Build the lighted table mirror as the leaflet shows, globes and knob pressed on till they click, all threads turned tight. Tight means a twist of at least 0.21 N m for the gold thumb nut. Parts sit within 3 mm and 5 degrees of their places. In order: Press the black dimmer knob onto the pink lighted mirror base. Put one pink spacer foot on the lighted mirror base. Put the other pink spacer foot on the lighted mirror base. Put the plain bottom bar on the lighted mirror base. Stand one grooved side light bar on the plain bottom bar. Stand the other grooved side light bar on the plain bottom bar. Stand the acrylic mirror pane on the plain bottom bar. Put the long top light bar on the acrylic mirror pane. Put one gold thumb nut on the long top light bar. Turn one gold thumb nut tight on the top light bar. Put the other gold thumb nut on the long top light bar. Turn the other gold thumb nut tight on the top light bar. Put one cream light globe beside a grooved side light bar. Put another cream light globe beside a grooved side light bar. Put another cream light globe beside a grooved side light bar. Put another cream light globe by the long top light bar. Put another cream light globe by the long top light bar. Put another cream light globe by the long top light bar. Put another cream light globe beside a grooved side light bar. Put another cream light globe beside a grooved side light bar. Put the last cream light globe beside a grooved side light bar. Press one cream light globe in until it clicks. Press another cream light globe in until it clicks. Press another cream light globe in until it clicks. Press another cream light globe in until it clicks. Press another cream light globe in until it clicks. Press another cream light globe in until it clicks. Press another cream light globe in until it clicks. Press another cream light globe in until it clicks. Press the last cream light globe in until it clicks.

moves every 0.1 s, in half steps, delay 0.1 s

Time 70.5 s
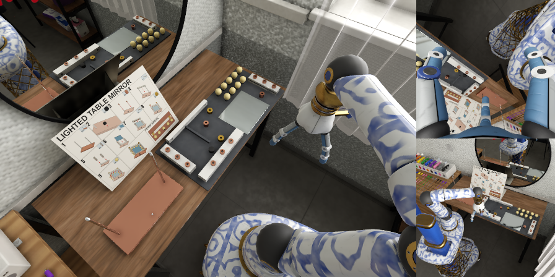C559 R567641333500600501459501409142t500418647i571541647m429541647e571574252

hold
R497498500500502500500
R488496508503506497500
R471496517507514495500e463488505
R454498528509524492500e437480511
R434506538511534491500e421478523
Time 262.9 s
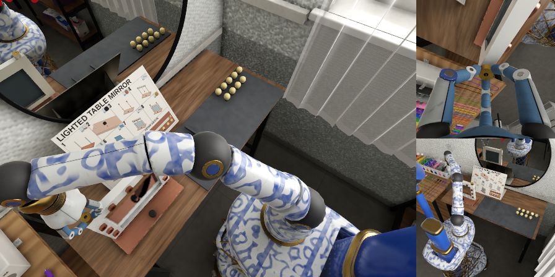C559 R419649281498600501570502429021t500482645i517510646m485509646e498598299

R502498501501624498500
R502498501500622497500
R500498503498622499500e501500493
R502498501500624500500
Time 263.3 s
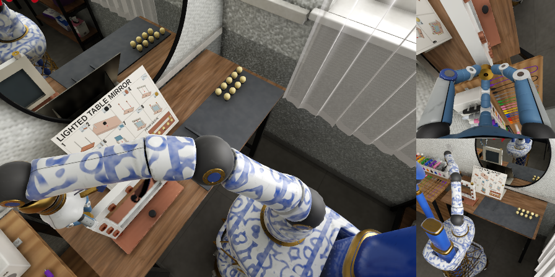C559 R419649282498600501489501401021t500482645i516510646m484509646e499597295

R502498501500624500500
R502498501498624499500
R502498501498622499500
R502498501500622497500
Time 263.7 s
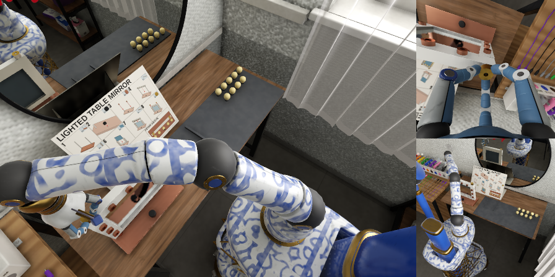C559 R419649282498600501416498446021t500482645i516510646m484509646e500596293

R503496500501622498500
R501498498500624500500
R501498498500624500500
R501498498500622500500
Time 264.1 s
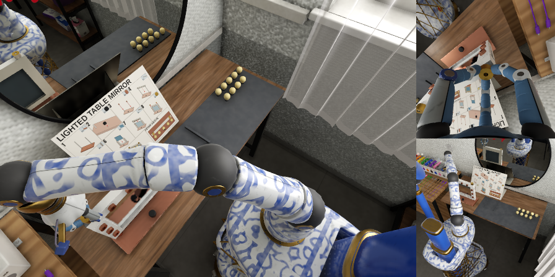C559 R420649282498600501405498531021t500482645i516510646m484509646e500595290

R501498498500622500500
R501496498500622500500
R501498498498624499500
R500498500498624499500
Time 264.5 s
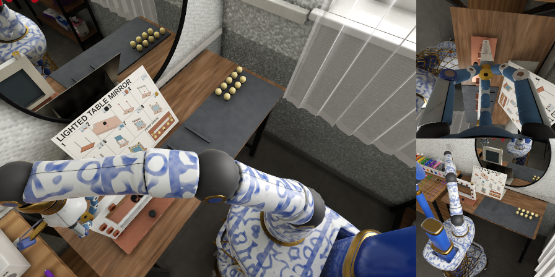C559 R420649282498600501464499593021t500482645i516510646m484509646e501595286

R500496500500622500500
R498498499501622498500
R498498499500624500500t500512494i484491491m516489491
R498496499500624500500t500504498i494497497m506496497
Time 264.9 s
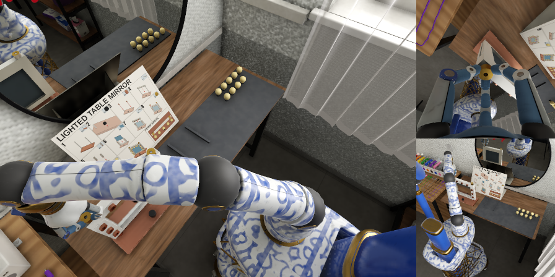C559 R420649281498600500549501587021t500482645i516510646m484509646e501595283

R500496500500608500500t500499500i501500500m499500500
R500498500500524500500t500498500i501500500m499500500
R500498500500434500500t500498500i501500500m499500500
R502500501500388500500t500498500i501500500m499501500
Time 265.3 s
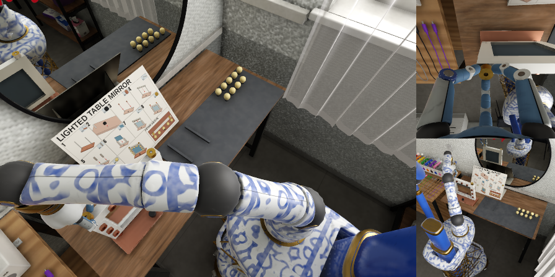C559 R420649281498600500587502550025t500480646i518512646m482510646e501595281

R502500501502378501500t500494500i505502499m495503499
R503500500500376503500t500493501i505502500m495503500
R502498501500376500500m495503500
R499500502500378500500i503501501
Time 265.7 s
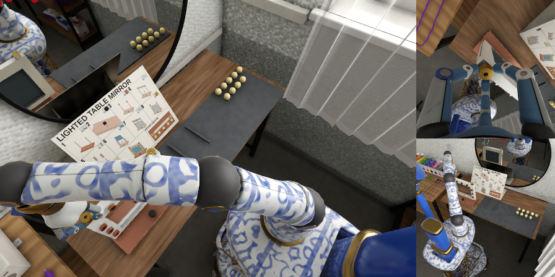C559 R420649281498600500528500596033t500475646i521513646m479512646e501595284

R499500502500378500500
R502500501499376502500
R502500501499376502500
R502500501502378501500
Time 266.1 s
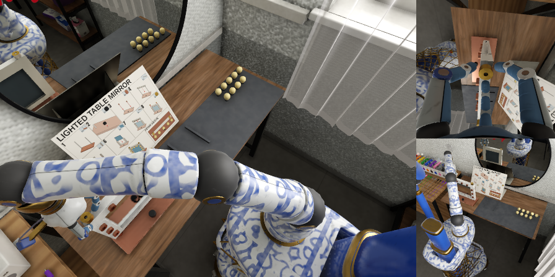C559 R420649281498600500444499583039t500472647i524514647m476514646e501595287

R500500500502378501500
R500498500500378500500
R499500502500378500500
R499500502500376500500e496506523
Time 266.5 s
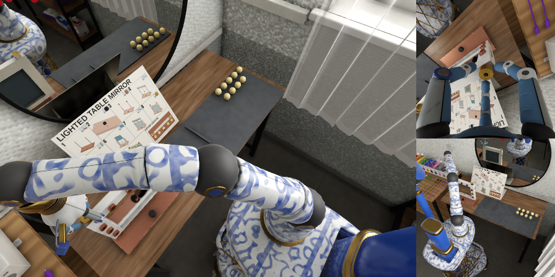C559 R420649282498600501400498498039t500472647i524514647m476514646e500596291

R500500500499376502500
R499498502499378502500
R498500499502378501500
R498500499502378501500
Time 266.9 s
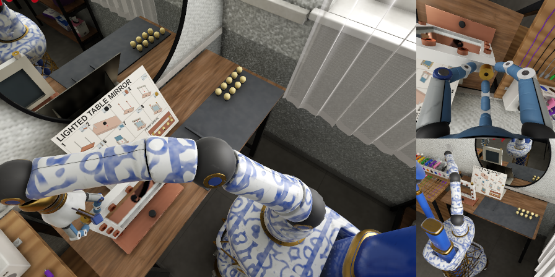C559 R419649282498600500438499421039t500472647i524514647m476514646e499597295

R500500500500378500500
R500498500500376500500
R501500498499376502500
R501500498499378502500
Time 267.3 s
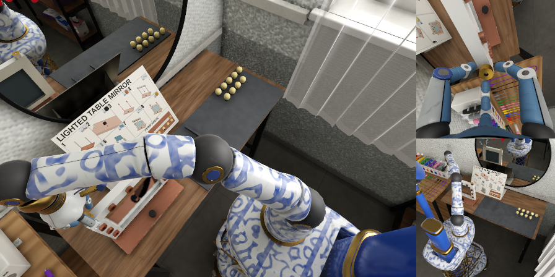C559 R419649282498600501522501403039t500472647i524514647m476514646e498598298

R500500500500378503500t500503500i498499500m502499500
R500500500502378501500t500509500i493496500m507496500
R501500498502376501500t500502499i497498499m502499499
R501498498500378500500t500508497i489494496m510494496
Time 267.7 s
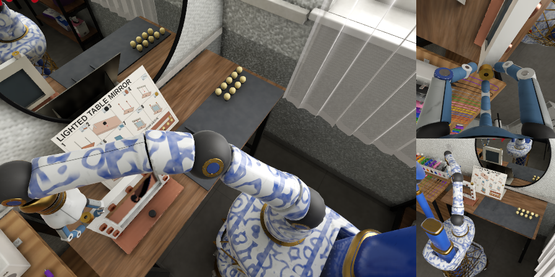C559 R419649281498600501589502455031t500477647i521512647m479512646e498599300

R501498498499386502500t500503500i497498500m502499500
R500500500499426502500t500503501i500500501
Rt500501500i498498499m501500500
R500500500500496500500t500507496i489493494m511495495
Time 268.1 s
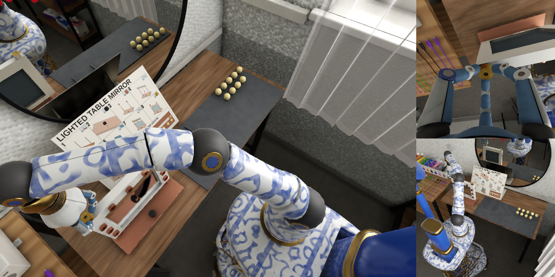C559 R419649281498600501598502518025t500480646i518511646m482510646e497600302

R500500500500500500500t500508495i488493493m511494494
Rt500509495i487492493m513493493
R500498500500508500500t500509496i486492493m513493493
R500498500500550500500
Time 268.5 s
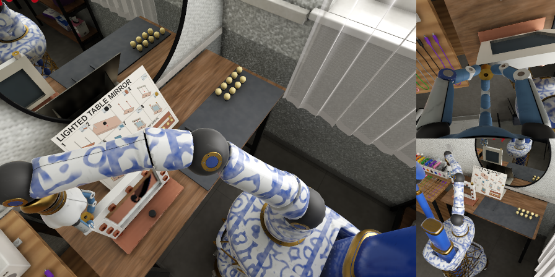C559 R419650281498600501598502518022t500482645i516510645m484509645e497600302

R500498500500594500500
R500498500500618500500t500510495i485492492m513492493
R500498500501622498500t500512494i483490490m515491491
R500498500500622497500t500514493i480489489m517490490
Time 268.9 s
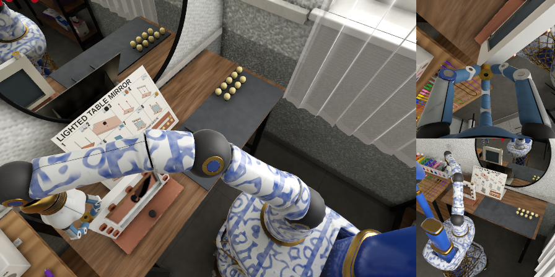C559 R419650281498600501589502455021t500482645i517509645m484509645e498599300

R500498500498624499500i479489488m518490489e502496491
R502496501500624500500
R502498501500622500500
R502498501500622500500
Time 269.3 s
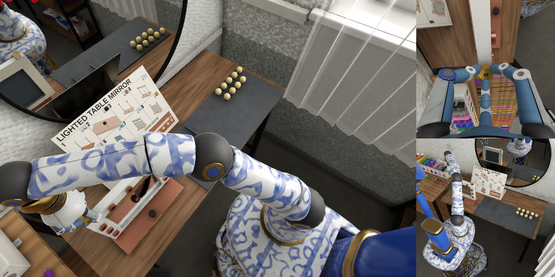C559 R419650281498600501511501401021t500482645i516509645m484508644e499597297

R502498501498624499500
R502498501500624497500
R502498501500624497500
R502498501500622500500
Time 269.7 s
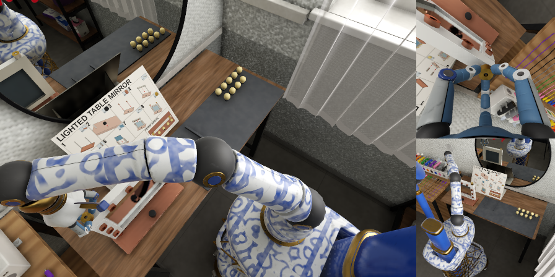C559 R419650282498600501438500422021t500482645i516509645m484508644e500596294

R502496501500622500500
R503496500500624500500
R501498498498624499500t500515492m518490490
R501498498498622499500
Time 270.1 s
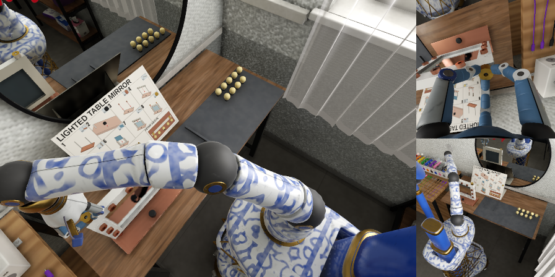C559 R420650282498600500400498510021t500482645i516509645m484508644e501595290

R501498498498622499500
R501496498501622498500
R501496498501624498500
R500498500500624500500
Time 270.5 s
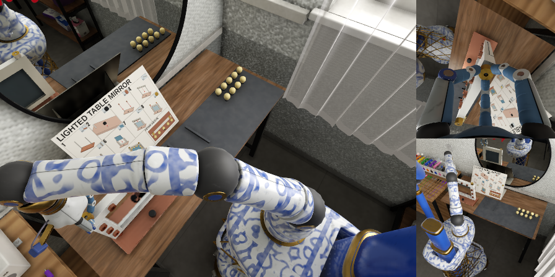C559 R420650282498600501435499576021t500482645i516510645m484508645e501595288

R501498498500624500500
R501496498500622500500
R500498500498622499500
R500498500498622499500
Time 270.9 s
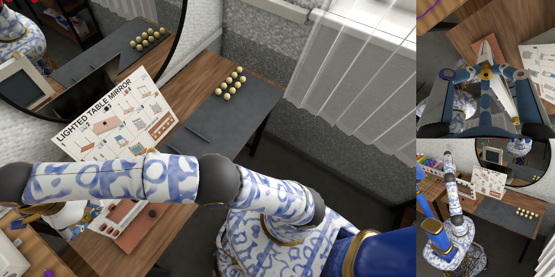C559 R420650281498600501518500598021t500482644i516510645m484509645e501594284

R500498500500624500500t500511495i484491492m514493493
R500498500501624498500t500504498i495497498m505498498e499502492
R500496500500608500500t500499500i501500500m500501500
R500498500500524500500t500499500i501501500m499500500
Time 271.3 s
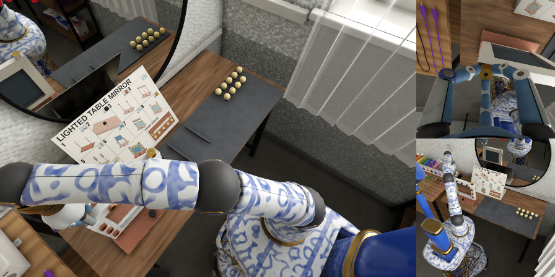C559 R420650281498600500587501549022t500481645i517510646m484509645e501595282

R501498498500434500500t500498500m498500500
R502500501500388500500t500498500i501501500m498501500
R502500501500378500500t500496500i503501499m497502500
R502500501499376502500t500498500
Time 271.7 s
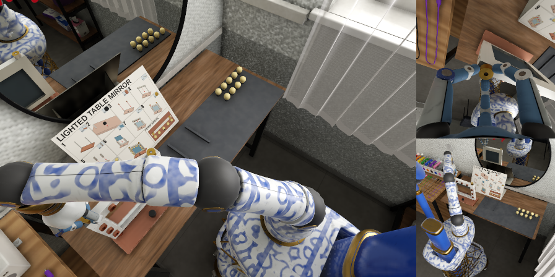C559 R420649281498600500549500587028t500478645i519512646m481510645e501595284

R500500500499376502500t500498500i503501500m497502500
R500498503500378503500t500497501i503502501m497502501
R500500503502378501500t500496501m497502501
R502500501500378500500
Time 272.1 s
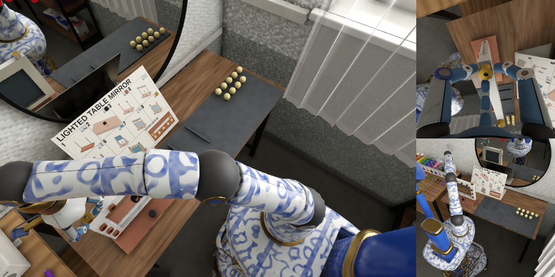C559 R420649281498600500474499597034t500475645i522513646m478512646e501594286

R500500500500378500500t500498501m498501501
R500500500499376502500i501501500
R500500500500376500500m499501500
R499500502502378501500t500499500i501500500
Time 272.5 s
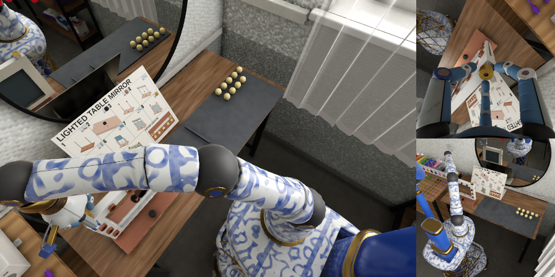C559 R420650282498600500409498541039t500473647i523514646m476513647e501595289

R499500502502378501500
R502498501499378502500
R500498500500376500500
R500500500500376500500
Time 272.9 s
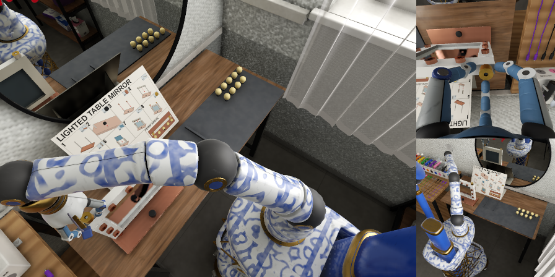C559 R419650282498600500411498455040t500472646i524514646m476514646e500595292

R498500499500378500500
R498500499499378502500
R498500499500378503500
R500498500502378501500
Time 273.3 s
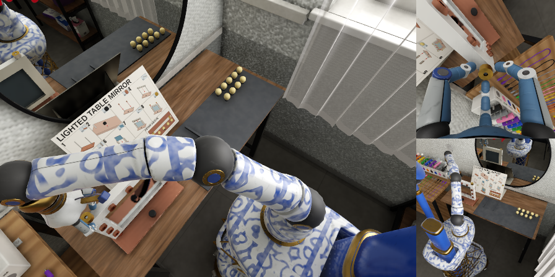C559 R419650281498600500489500401040t500472646i524514646m476514646e499597296

R500498500502376501500
R500500500500376500500
R501500498499378502500t500503500i498499500m502499500
R501500498499378502500t500508500i493496500m507496500
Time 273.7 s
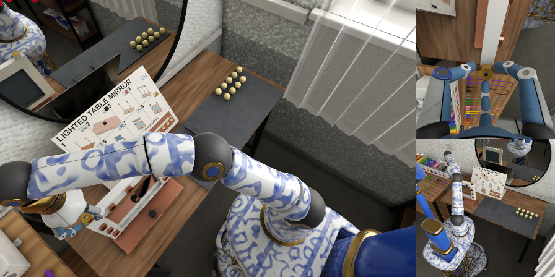C559 R419650281498600501562501421040t500472646i524514646m476514646e498598298

R501500498500376503500t500502500i498499500m502499500
R502500501502378501500t500507497i490494496m510494496
R502500501502386501500t500503500i497499500m502499500
R500500500500426500500i497499501m503499501
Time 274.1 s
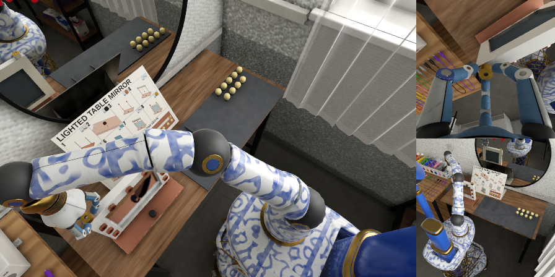C559 R419650281498600501600502497026t500478645i518510645m482510645e498600301

Rt500498501i501500501m498501501
R501500498500496500500t500505497i491494495m508495496
Rt500512494i483489490m517490490
R500498500t500508496i488493493m511494494
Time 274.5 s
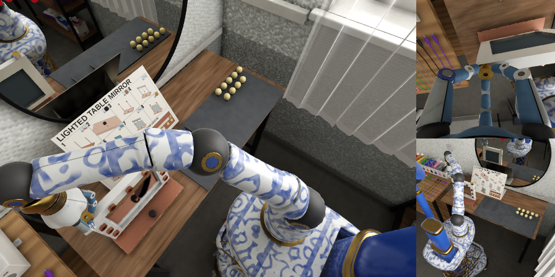C559 R419650281498600501598501520022t500480645i517510645m484509645e498600302

Rt500509496i487493493m511494494
Rt500509496i486493493m512493494
R500498500500508500500m513493493
R500498500500548500500
R498498499500594500500e501498496
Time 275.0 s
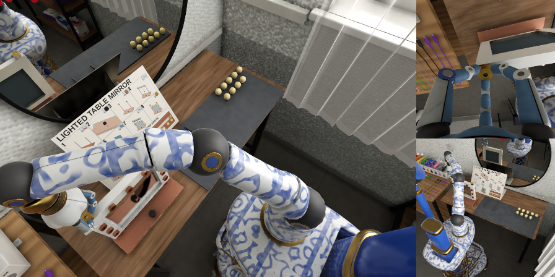C559 R419650281498600501598501518022t500481645i517510645m484509645e497600302

R498498499500618500500t500510496i485492492m513492493
R499498502498622499500t500512495i482491490m515490491
R500498500498624499500t500513494i480490488m517489489
R500498500500624500500t500514493i479489487m519488488
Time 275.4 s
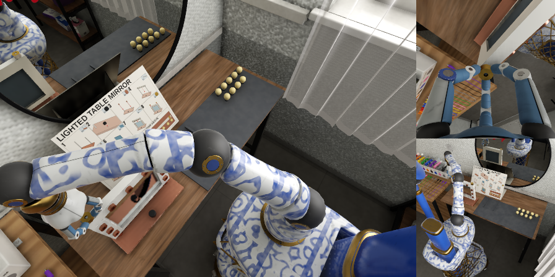C559 R419650281498600500577502437021t500481645i517509645m485509645e498599300

R500498500501624498500
R500498500500622497500m518488488
R499498502498622499500
R502498501500624500500
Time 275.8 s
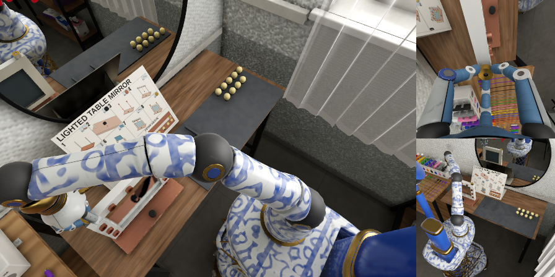C559 R419650281498600500500500400021t500481645i517509645m485509645e499597296

R502496501501624498500i478491487m518488489
R500496500500622497500
R502498501498622499500
R502498501500624500500
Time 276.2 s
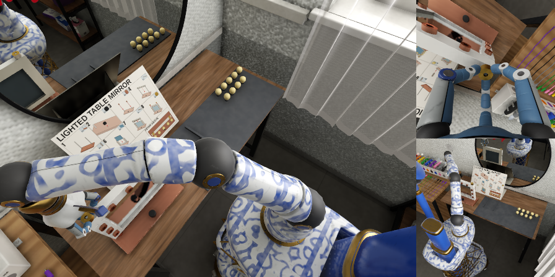C559 R419650282499600501423499437021t500481645i517509645m485509645e500596293

R502496501500624500500
R502496501500622500500
R502498501500622500500
R500498500498624499500
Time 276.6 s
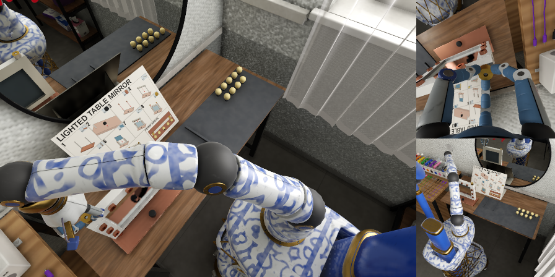C559 R419650282498600501400498509021t500481645i517509645m485509645e501595290

R501496498498624499500
R501498498500624500500
R501498498500622500500
R501496498500622500500
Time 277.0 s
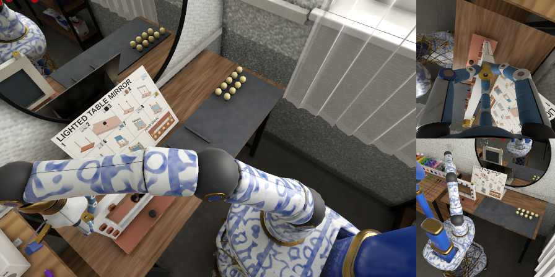C559 R419650282498600500445499583021t500481645i516509645m484509645e501595287

R501496498498622499500
R501496498498624499500
R501498498500624500500
R501498498501622498500t500510495i483493492m514491492
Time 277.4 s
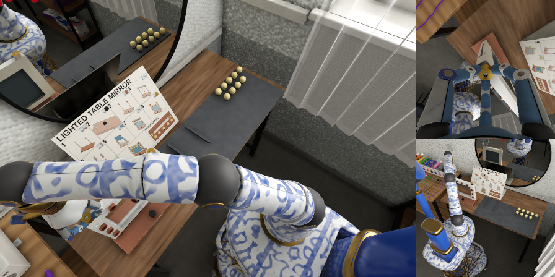C559 R420650281498600500529501596021t500481645i516510645m484509645e501595284

R500496497501622498500t500504499i494498498m505497498
R498496499500608500500t500499500i500501500m499500500
R501498498500528500500i501500500m499500500
R501498498500438500500t500498499i501500499m498500499
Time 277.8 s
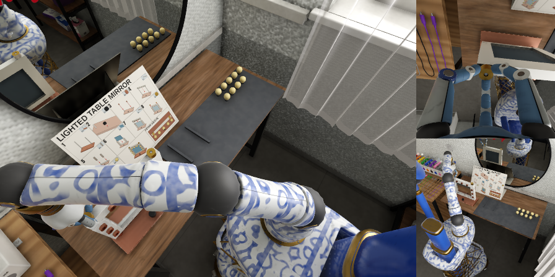C559 R419650281498600500591502541023t500481645i518510646m484510645e501595280

R502500501500392500500t500498500i501500499e501498523
R502500501500382500500t500496500i503501499m497502500
R502500501499382502500i503501499m497502500
R500500500499382502500t500498500i502501500
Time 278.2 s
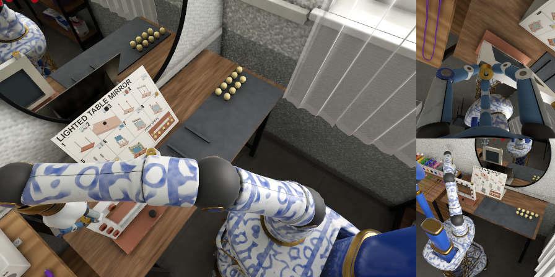C559 R420650281498600500542500591029t500477645i520512645m481511645e501595284

R502500501500382503500t500498501i502502501m497502501
R500500503502382501500t500497501i502501501m497502501
R500498503500382500500t500497501i502501501
R499498502500382500500m498501501
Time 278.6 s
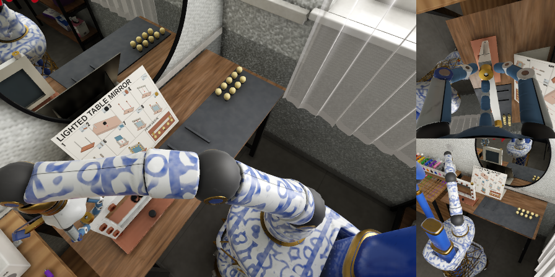C559 R420650281498600501470499595035t500475646i522513646m478513646e501594287

R500500500500382500500
R502500501500382500500
R500500500499382502500t500499500
R499500502499382502500
